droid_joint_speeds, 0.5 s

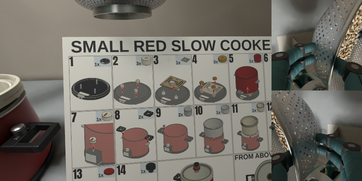R joints 103 70 -73 90 134 -70 131, 501 -112 366, 0 65 -76, 0 -76 -65, 0, tips 0 -12 144, 12 5 145, -12 5 145. L joints 94 68 -59 89 -52 76 -46, 501 118 368, -1 -66 -75, 0 -75 66, 0, tips 0 9 144, 12 -9 146, -12 -8 146. Torso joints 474. Base. Head -4 29. Camera 199 -7 272, 87 -6 -48, -7 -100 0

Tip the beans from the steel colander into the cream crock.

[0.00, 0.00, 0.00, 0.00, 0.00, 0.00, 0.00, 1.00, 0.000, 0.000, 0.000, 0.000, 0.000, 0.000, 0.000, 0.000, 0.000, 0.00, 0.00, 0.00, 0.00, 0.00, 0.01, 0.00, 1.00, 0.000, 0.000, 0.000, 0.000, 0.000, 0.000, 0.000, 0.000, 0.000, 0.000, -0.065, 0.157, -0.001, 0.00, 0.00]
